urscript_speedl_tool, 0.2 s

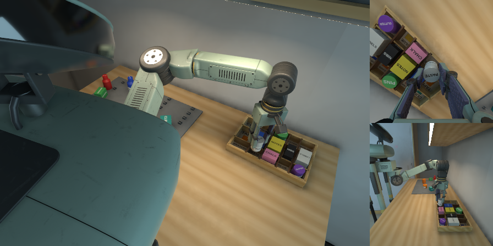R 256 573 484, 0 100 0, -98 0 -18, 34. Base. Camera 677, 0 71 70, 100 0 0

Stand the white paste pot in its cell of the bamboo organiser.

speedl(in_tool([0.001, 0.000, 0.082, 0.00, 0.00, 0.00]), a=5)
rq_move(204)
set_base([0.000, 0.000, 0.00])
